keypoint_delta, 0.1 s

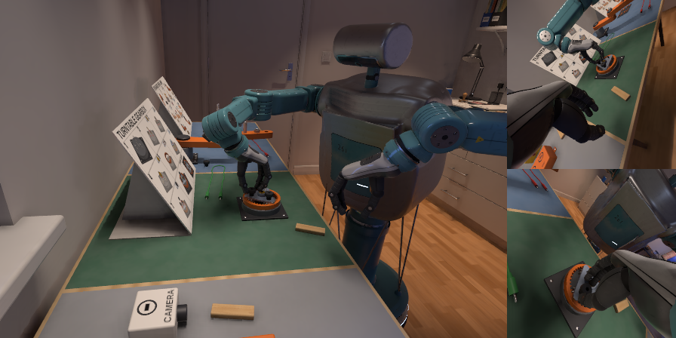R 14 371 756, 1 100 -1, 86 -1 51, 26, tips 16 26 125, 24 67 125, 6 67 125. L 226 307 540, 0 100 0, 91 0 -42, 29, tips 15 -25 124, 24 -69 125, 6 -68 125. Base. Camera 440, 2 38 92, 100 -5 0

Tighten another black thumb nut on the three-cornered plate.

R501500499500500504492500500t500501500m500500500 L500500500504500498496500502t500500500i500501500m500500500 B500500500
